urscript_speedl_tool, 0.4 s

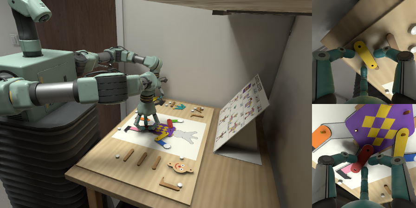R -27 518 796, 1 100 0, 14 0 -99, 26, tips 0 -26 133, 15 10 132, -15 11 132. L 6 527 1165, 0 100 0, 89 0 -46, 48, tips 0 32 133, 27 -16 132, -27 -16 133. Base. Camera 547, 2 44 90, 100 -4 0

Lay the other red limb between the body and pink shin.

speedl(in_tool([0.000, 0.000, 0.014, 0.00, 0.00, 0.00]), a=5) # right
rq_move(236) # right
set_thumb([0.000, 0.000, 0.000]) # right
set_index([0.000, 0.000, 0.000]) # right
set_middle([0.000, 0.000, 0.000]) # right
speedl(in_tool([0.000, 0.000, 0.000, 0.00, 0.00, 0.00]), a=5) # left
rq_move(169) # left
set_thumb([0.000, 0.000, 0.000]) # left
set_index([0.000, 0.000, 0.000]) # left
set_middle([0.000, 0.000, 0.000]) # left
set_base([0.000, 0.000, 0.000])
